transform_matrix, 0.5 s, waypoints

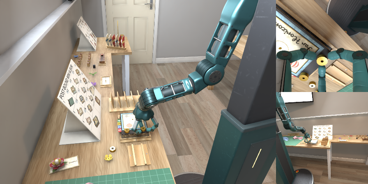R 186 316 28, 0 0 -100, -100 0 0, 32, tips 0 -24 136, 21 12 136, -21 12 136. Base. Camera -529 586 709, 81 -27 -52, -31 -95 1
matrix: -0.002 -1.000 -0.005 0.186 -1.000 0.003 -0.005 0.316 0.005 0.005 -1.000 0.028; gripper: 0.032; thumb: 0.000 -0.024 0.136; index: 0.021 0.012 0.136; middle: -0.021 0.012 0.136
base: 0.000 0.000 0.000

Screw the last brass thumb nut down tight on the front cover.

matrix: 0.804 -0.594 -0.006 0.185 -0.594 -0.804 -0.006 0.315 -0.001 0.008 -1.000 0.028; gripper: 0.031; thumb: 0.000 -0.023 0.136; index: 0.020 0.012 0.136
